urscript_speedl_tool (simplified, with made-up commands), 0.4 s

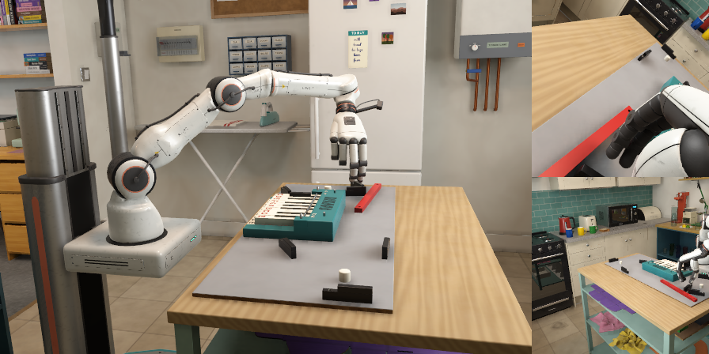R 265 356 1534, -1 100 -1, -4 -1 -100, 24, tips 21 44 177, 34 89 178, 9 90 178, -14 57 94, -30 55 85. Base. Camera 434, -1 22 97, 100 3 0

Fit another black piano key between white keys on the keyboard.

speedl(in_tool([0.003, -0.003, 0.011, 0.00, 0.00, -0.01]), a=5)
rq_move(209)
set_thumb([0.000, 0.000, 0.000])
set_index([0.000, 0.000, 0.000])
set_middle([0.000, 0.000, 0.000])
set_ring([0.000, 0.000, 0.000])
set_little([0.000, 0.000, 0.000])
set_base([0.000, 0.000, 0.000])
